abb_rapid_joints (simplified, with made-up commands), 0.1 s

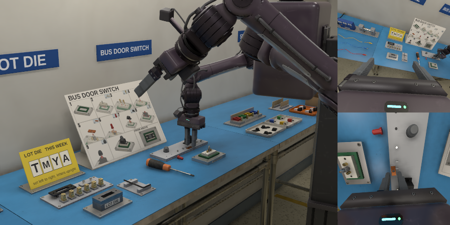R joints 54 42 -77 85 -75 -24 -133, 465 -214 932, 1 0 -100, 98 -19 1, 21. L joints 113 147 -67 132 -83 34 -99, 255 463 1328, 73 -23 -64, -16 -97 16, 110. Torso joints 918. Base. Camera -199 1287 1510, 44 -86 -26, -89 -46 0
T_ROB_R: MoveAbsJ [54.5,42.2,-77.0,84.5,-74.5,-24.3,-133.2], v10, fine, tool0;
T_ROB_R: g_MoveTo 20.7;
T_ROB_L: MoveAbsJ [112.7,146.8,-67.3,131.9,-82.8,33.8,-99.0], v10, fine, tool0;
T_ROB_L: g_MoveTo 110.0;
Set_torso [918.3];
Set_base [0.0,0.0,0.0];

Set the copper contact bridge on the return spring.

T_ROB_R: MoveAbsJ [54.2,42.0,-77.3,84.0,-73.9,-24.4,-134.1], v30, fine, tool0;
Set_base [-0.1,-0.1,0.0];
